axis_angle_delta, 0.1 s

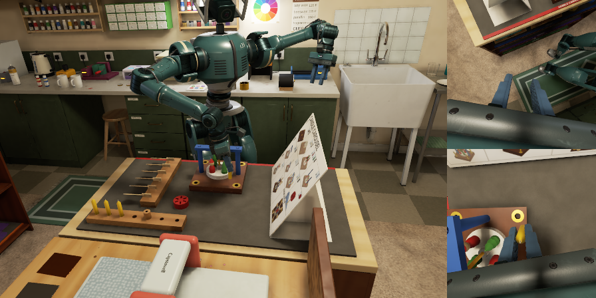R 519 -256 125, 12 23 -97, 87 -48 0, 13. L 401 272 330, 8 -31 -95, -97 -26 0, 32. Base. Camera 1396 -754 734, -78 42 -47, 50 87 -5

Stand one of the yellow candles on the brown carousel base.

right position: 0.2 2.4 -2.2; rotation: 0.00 0.00 1.00 3.5; gripper: 0.9
left position: 0.0 0.0 0.0
base: 0.0 0.0 0.0
